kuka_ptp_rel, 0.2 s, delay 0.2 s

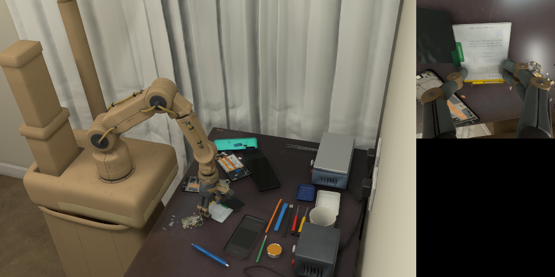R joints -11 49 111 -6 23 110, 346 57 757, 0 0 -100, -25 -97 0, 46, tips 0 -31 123, 10 29 124, -10 29 123. Torso joints 404. Camera 775 -833 1788, -34 72 -61, 93 36 -9

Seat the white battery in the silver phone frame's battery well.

PTP_REL {A1 -0.33, A2 -2.62, A3 1.07, A4 -0.49, A5 1.80, A6 -0.11}
GRIP(31.0)
